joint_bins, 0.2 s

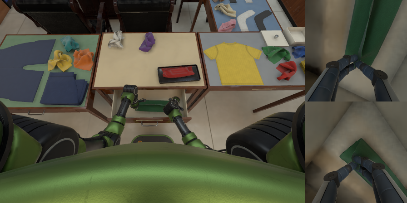R joints -24 -14 89 -50 -54 -93, 426 -156 694, 19 0 -98, -78 61 -15, 0, tips 0 -5 146, 12 3 148, -12 3 147. L joints -13 -1 81 10 -103 21, 432 130 699, 28 0 -96, -95 -14 -27, 0, tips 0 3 146, 12 -4 148, -12 -5 147. Torso joints 659. Base. Head 0 69. Camera 88 0 1638, 36 0 -93, 0 -100 0

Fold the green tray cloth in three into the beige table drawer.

132 134 119 132 135 115 0 128 128 128 128 128 128 128 128 128 129 140 109 127 125 123 0 128 128 128 128 128 128 128 128 128 128 128 128 128 128 128
